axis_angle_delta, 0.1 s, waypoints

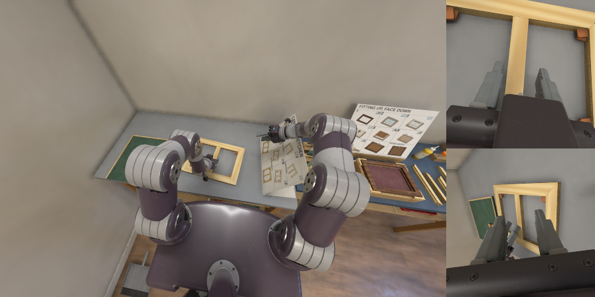R 563 -122 226, 26 70 -67, 1 -69 -72, 40. L 475 143 59, 70 -14 -70, -19 -98 0, 48. Base. Camera 14 10 882, 55 9 -83, 15 -99 0

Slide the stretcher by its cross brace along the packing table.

right position: -1.1 -4.7 3.8; rotation: -0.35 -0.91 0.23 12.2
left position: 0.2 0.3 -1.0; rotation: 0.14 0.03 0.99 3.3
base: 0.0 0.1 0.0
